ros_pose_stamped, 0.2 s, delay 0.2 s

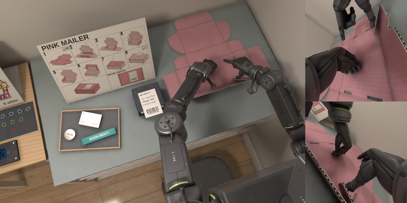R 540 -223 857, 32 13 -94, 87 35 35, 58, tips 13 -8 103, 13 89 104, 5 36 62, -8 33 55, -18 32 50. L 567 -131 810, 2 -1 -100, -50 87 -2, 0, tips 12 -54 99, 18 -35 100, 4 -36 100, -10 -39 101, -23 -44 92. Base. Camera 202 270 1888, 28 -10 -95, -32 -95 0
right_pose: {position: {x: 0.5401, y: -0.2232, z: 0.8568}, orientation: {x: 0.550, y: 0.816, z: 0.146, w: 0.098}}
right_gripper: {position: 0.0578}
right_thumb: {thumb_x: 0.0128, thumb_y: -0.0075, thumb_z: 0.1027}
right_index: {index_x: 0.0127, index_y: 0.0892, index_z: 0.1037}
right_middle: {middle_x: 0.0049, middle_y: 0.0365, middle_z: 0.0623}
right_ring: {ring_x: -0.0083, ring_y: 0.0335, ring_z: 0.0553}
right_little: {little_x: -0.0183, little_y: 0.0325, little_z: 0.0497}
left_pose: {position: {x: 0.5670, y: -0.1305, z: 0.8097}, orientation: {x: -0.258, y: 0.966, z: -0.008, w: 0.009}}
left_gripper: {position: 0.0000}
left_thumb: {thumb_x: 0.0116, thumb_y: -0.0539, thumb_z: 0.0987}
left_index: {index_x: 0.0180, index_y: -0.0347, index_z: 0.0996}
left_middle: {middle_x: 0.0037, middle_y: -0.0355, middle_z: 0.1003}
left_ring: {ring_x: -0.0098, ring_y: -0.0390, ring_z: 0.1005}
left_little: {little_x: -0.0226, little_y: -0.0437, little_z: 0.0916}
base: {forward: 0.0000, left: 0.0000, turn_left: 0.000}

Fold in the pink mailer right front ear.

right_pose: {position: {x: 0.5678, y: -0.2560, z: 0.8830}, orientation: {x: 0.528, y: 0.831, z: 0.148, w: 0.094}}
right_gripper: {position: 0.0564}
right_thumb: {thumb_x: 0.0142, thumb_y: -0.0073, thumb_z: 0.1037}
right_index: {index_x: 0.0127, index_y: 0.0892, index_z: 0.1038}
right_middle: {middle_x: 0.0053, middle_y: 0.0367, middle_z: 0.0627}
right_ring: {ring_x: -0.0083, ring_y: 0.0339, ring_z: 0.0557}
right_little: {little_x: -0.0180, little_y: 0.0325, little_z: 0.0500}
left_pose: {position: {x: 0.5647, y: -0.1276, z: 0.7970}, orientation: {x: -0.259, y: 0.966, z: -0.005, w: 0.004}}
left_thumb: {thumb_x: 0.0166, thumb_y: -0.0684, thumb_z: 0.0844}
left_index: {index_x: 0.0170, index_y: -0.0252, index_z: 0.0964}
left_middle: {middle_x: 0.0037, middle_y: -0.0323, middle_z: 0.1001}
left_ring: {ring_x: -0.0103, ring_y: -0.0423, ring_z: 0.1023}
left_little: {little_x: -0.0231, little_y: -0.0444, little_z: 0.0917}
base: {forward: -0.0001, left: 0.0000, turn_left: 0.000}
